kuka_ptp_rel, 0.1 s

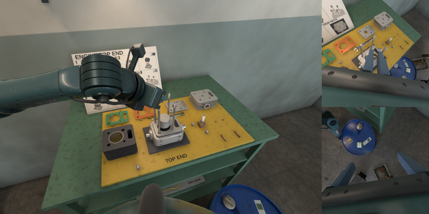R joints 79 91 -71 49 -79 99 -100, 300 -707 183, 14 24 -96, 86 -51 0, 110. L joints 84 32 -75 126 -126 75 57, 446 -12 256, 59 -46 -67, -61 -79 0, 10. Torso joints 374. Base. Head -3 41. Camera 113 -4 510, 75 -4 -66, -5 -100 0

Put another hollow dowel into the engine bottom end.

L: PTP_REL {A1 -0.25, A2 0.07, A3 -0.15, A4 0.10, A5 -0.33, A6 -0.11, A7 0.06}
L: GRIP(0.5)
